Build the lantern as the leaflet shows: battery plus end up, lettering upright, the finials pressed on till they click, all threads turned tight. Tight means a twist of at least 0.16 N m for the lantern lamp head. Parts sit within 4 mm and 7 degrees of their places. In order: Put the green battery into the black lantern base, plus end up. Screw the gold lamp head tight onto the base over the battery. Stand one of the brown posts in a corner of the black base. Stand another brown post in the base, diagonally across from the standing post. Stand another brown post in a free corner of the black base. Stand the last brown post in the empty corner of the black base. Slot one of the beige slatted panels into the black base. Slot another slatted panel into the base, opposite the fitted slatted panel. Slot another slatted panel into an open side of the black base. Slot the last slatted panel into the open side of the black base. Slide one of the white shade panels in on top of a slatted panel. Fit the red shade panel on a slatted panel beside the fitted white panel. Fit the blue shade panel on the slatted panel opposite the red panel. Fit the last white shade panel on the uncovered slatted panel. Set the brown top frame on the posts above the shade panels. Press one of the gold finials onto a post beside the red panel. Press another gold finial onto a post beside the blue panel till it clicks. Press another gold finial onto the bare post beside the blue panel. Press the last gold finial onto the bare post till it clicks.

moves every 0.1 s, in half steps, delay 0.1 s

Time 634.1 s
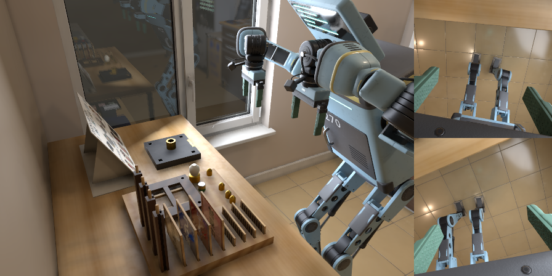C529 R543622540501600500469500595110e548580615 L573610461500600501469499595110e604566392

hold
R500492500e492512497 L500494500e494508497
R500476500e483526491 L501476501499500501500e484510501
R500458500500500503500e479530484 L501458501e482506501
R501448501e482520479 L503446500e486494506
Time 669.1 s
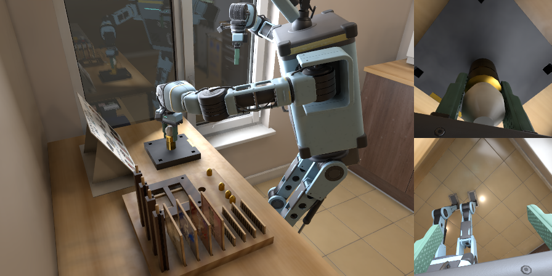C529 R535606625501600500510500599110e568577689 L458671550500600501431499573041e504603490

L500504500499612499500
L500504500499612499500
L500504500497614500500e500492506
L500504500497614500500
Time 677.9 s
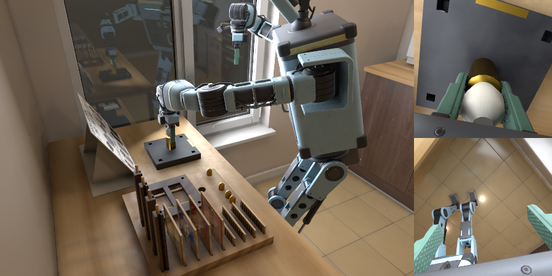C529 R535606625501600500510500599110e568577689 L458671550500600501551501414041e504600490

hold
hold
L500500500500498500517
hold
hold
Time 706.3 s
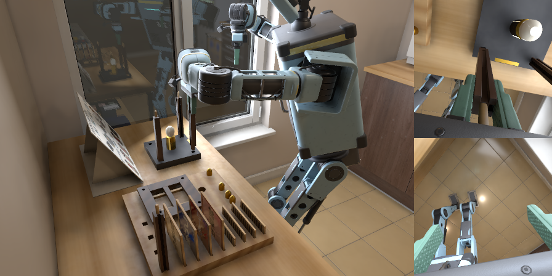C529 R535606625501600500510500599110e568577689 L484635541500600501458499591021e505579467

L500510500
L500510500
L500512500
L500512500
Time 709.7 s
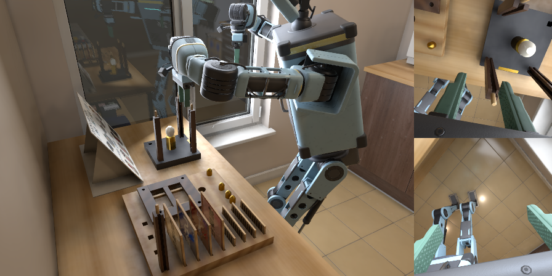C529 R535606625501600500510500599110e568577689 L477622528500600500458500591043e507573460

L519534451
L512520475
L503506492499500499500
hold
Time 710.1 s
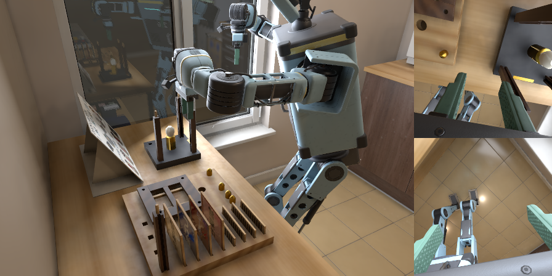C529 R535606625501600500510500599110e568577689 L481628519500600500458500591043e511577449

L499500501
hold
B507497507
B520492520
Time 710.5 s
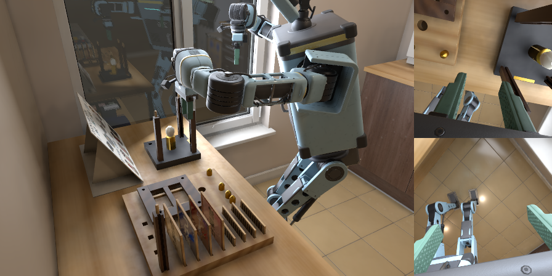C529 R534605624501600500509500600110e567577689 L480628519500600500457500590043e511577449

B535486533
B546482542
B551481546
B548482545
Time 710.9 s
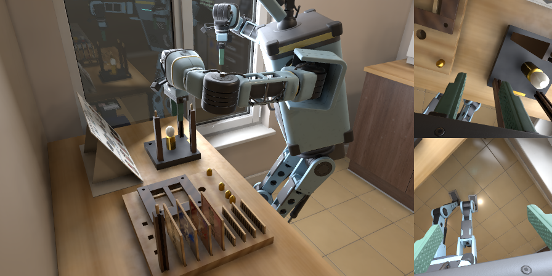C529 R507606625501600500498500600110e533577692 L466628514500600499447501585043e506577448

B539485538
B526489526
B511496511
hold
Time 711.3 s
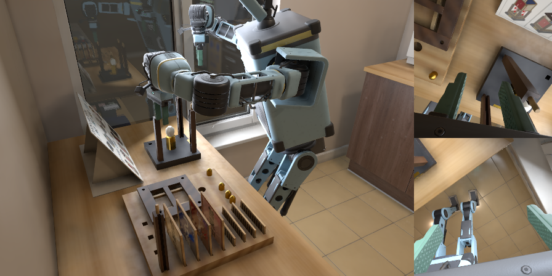C529 R488606623501600500490500599110e509577692 L457629509501600499440501580043e502577446

hold
hold
hold
hold
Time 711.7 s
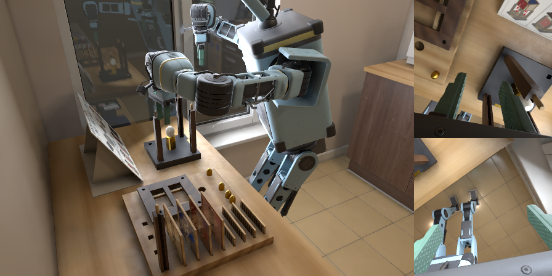C529 R491606623501600500490500599110e511577692 L459628508500600500440500580043e503577446

hold
hold
R507500527 L505496462500516500500
R514500557 L506494421500534500500
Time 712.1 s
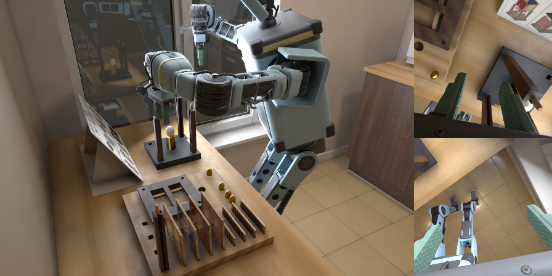C529 R491606625501600500490500599110e513578693 L459628505500600499444501583043e504577444

R519500577 L512492390501548499500
R522500585 L515492373501554499500
R520500586 L513492367499556499500e576500437
R520500584 L513490367499558499500e575496446
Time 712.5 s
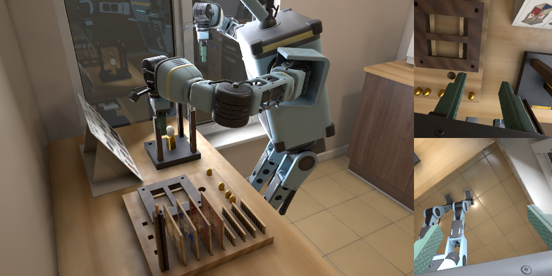C529 R495606642501600500490500599110e533580702 L461626480500600500479500598043e519579430

R516500571 L513490367499558499500
R512500550 L513492367500558500500
R507500524 L513492367500558500500
R501500507 L511490369499558499500
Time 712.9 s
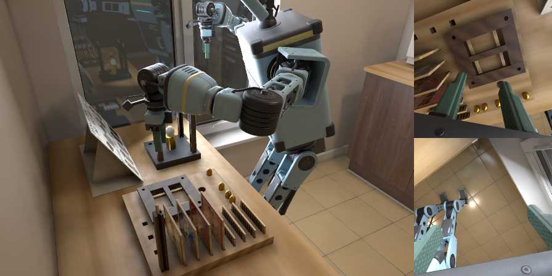C529 R498606653501600500490500599110e545581705 L464625454500600500516500599043e531580423

L511490369499558499500
L513490367500560500500
L514490366500560500500e531494489
L514492369499558499500
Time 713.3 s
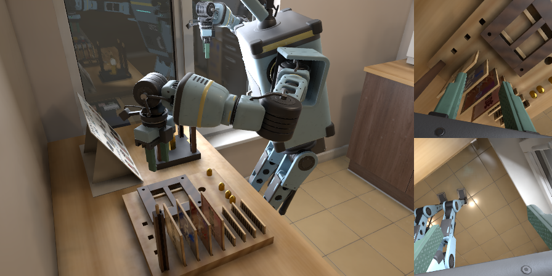C529 R498606653501600500490500599110e546581705 L467622422500600501561500580043e542580418

L511490371499558499500
L510490378500554500500
L508494400500544500500
L506496429499532501500
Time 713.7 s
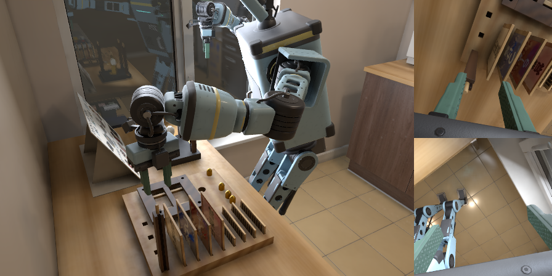C529 R498606653501600500490500599110e546581705 L469620396500600501586499551043e541580418

L500496466499518501500
L499498490
L499500501497502500500
hold
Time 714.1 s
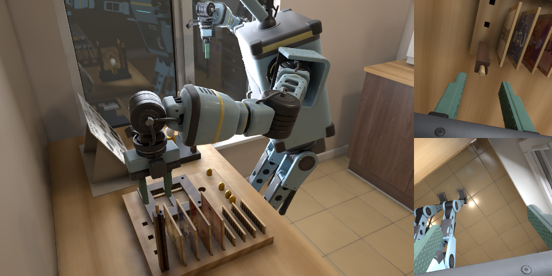C529 R498606654501600500490500599110e546581705 L470620392500600500590500544043e540579419

hold
L496530501
L493562501
L494576500e504516499
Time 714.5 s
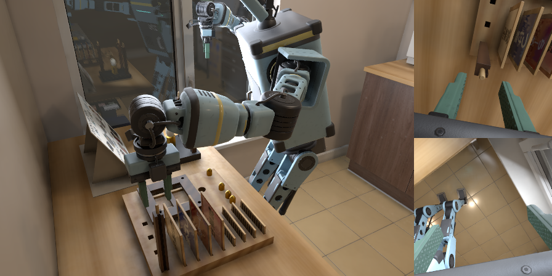C529 R498606654501600500490500599110e546581705 L469627392500600500590500544043e540581418

L497572500
L499564501
L501558501
L500532500
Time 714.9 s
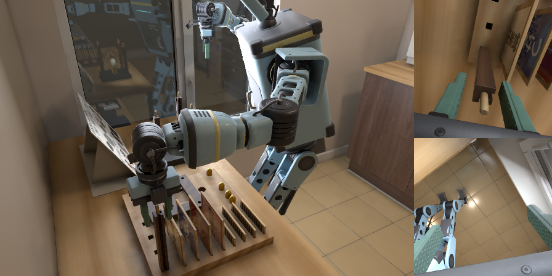C529 R498606653501600500490500599110e546581705 L469641392500600500590500544043e541585418

L500510500
hold
hold
L500500500500502500460
L500500500500502500460
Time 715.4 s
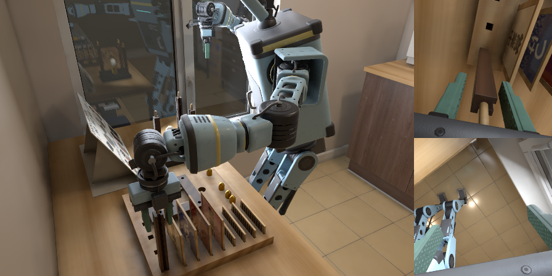C529 R498606653501600500490500599110e546581705 L469642392500600500590500544043e541585418

L500500500500500500463
hold
L500494500
L500462500
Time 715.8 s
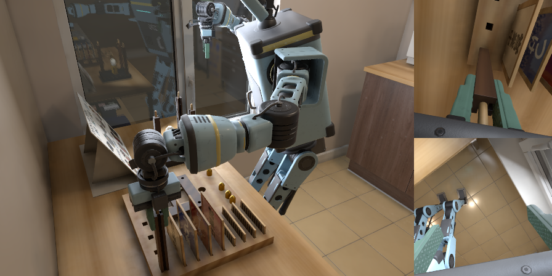C529 R498606653501600500490500599110e546581705 L469642392500600500590500544021e541585418

L497428506
L487406530
L473406558
L460418582
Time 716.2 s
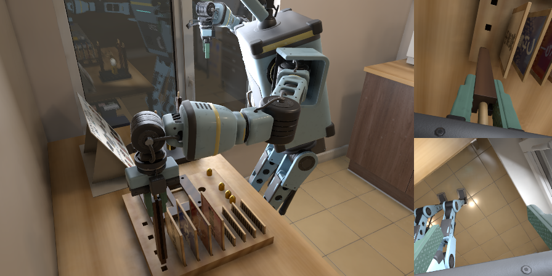C529 R498606653501600500490500599110e546581705 L467626396499600500590501543021e539581419

L454436599e463474517
L452448608e459472521
R500500500 L455454611
L458464617
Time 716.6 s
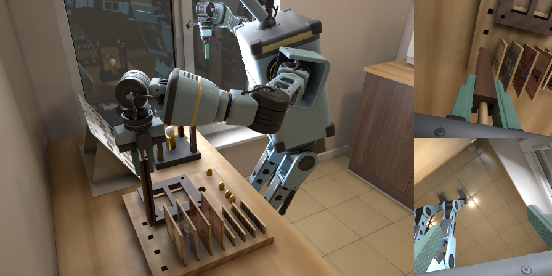C529 R498605653501600500490500599110e546581705 L457613417500600500590500544021e530575423

L462482618
L466490626e457492528
L472498626e459492529
L476506624e456494532
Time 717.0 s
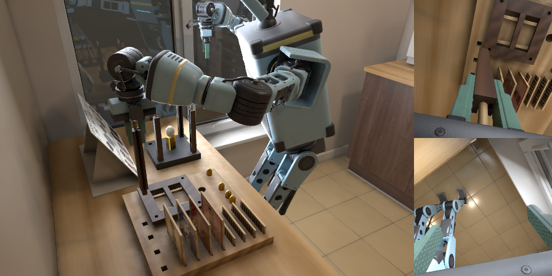C529 R497606653501600500490500599110e546581705 L449609444500600500590500544021e521573429

L478510626e454498536
L480516626e453500541
L483518626e450504546
L485522624500502500500e450504552
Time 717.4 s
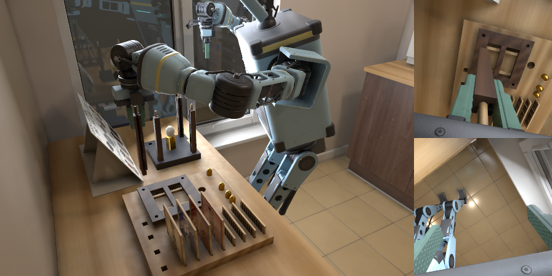C529 R497606653501600500490500599110e546581705 L445612471500600500590500544021e510573438

L483522626e449502559
L483522626e447502566
L483524626e450504572
L483520623
